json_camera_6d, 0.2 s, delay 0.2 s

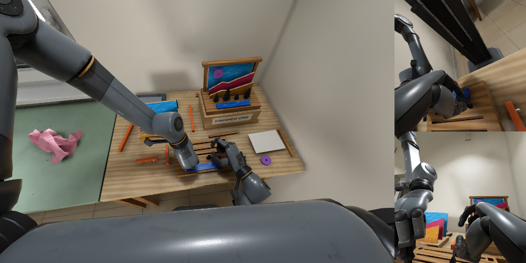R 61 70 592, -74 -17 65, 4 -98 -21, 9, tips 17 29 108, 26 64 109, 6 43 75, -13 40 67. L -43 122 597, 2 25 97, -50 -84 23, 0, tips 16 -37 124, 24 -55 125, 6 -45 63, -14 -42 56. Base. Head -4 57. Camera 638, 0 -54 -84
{"right": {"position": [0.061, 0.070, 0.592], "rotation": [-0.676, 0.132, -0.726, 0.039, -0.976, -0.213], "gripper": 0.009, "thumb": [0.017, 0.029, 0.108], "index": [0.026, 0.064, 0.109], "middle": [0.006, 0.043, 0.075], "ring": [-0.013, 0.040, 0.067]}, "left": {"position": [-0.043, 0.122, 0.597], "rotation": [-0.866, 0.489, -0.106, -0.499, -0.836, 0.229], "gripper": 0.000, "thumb": [0.016, -0.037, 0.124], "index": [0.024, -0.055, 0.125], "middle": [0.006, -0.045, 0.063], "ring": [-0.014, -0.042, 0.056]}, "base": [0.000, 0.000, 0.000], "head": [-0.076, 1.003]}

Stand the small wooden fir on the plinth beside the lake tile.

{"right": {"position": [0.061, 0.070, 0.592], "rotation": [-0.676, 0.132, -0.725, 0.038, -0.976, -0.213], "gripper": 0.009, "thumb": [0.017, 0.028, 0.108], "index": [0.026, 0.064, 0.109], "middle": [0.006, 0.044, 0.074], "ring": [-0.013, 0.040, 0.067]}, "left": {"position": [-0.043, 0.121, 0.598], "rotation": [-0.863, 0.483, -0.148, -0.503, -0.799, 0.329], "gripper": 0.000, "thumb": [0.022, -0.059, 0.115], "index": [0.022, -0.033, 0.114], "middle": [0.006, -0.045, 0.063], "ring": [-0.013, -0.043, 0.056]}, "base": [0.000, 0.000, 0.000], "head": [-0.076, 1.003]}
